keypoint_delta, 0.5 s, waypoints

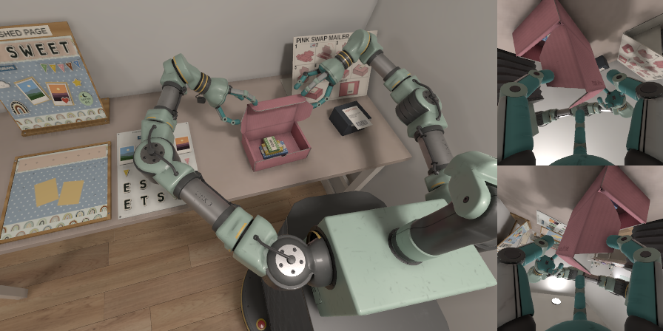R 247 614 687, -69 61 -39, 43 -10 -90, 90, tips 0 -53 147, 46 26 147, -46 26 147. L 24 614 611, 79 60 7, -18 12 98, 89, tips 0 53 147, 45 -26 147, -45 -26 147. Base. Camera 822, 6 85 52, 100 -7 0

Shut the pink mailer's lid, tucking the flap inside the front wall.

R470506489510514495503486487t500499500i500500500m500500500 L531505504490513500507491498t500500501i500500500m500500500 B500500500
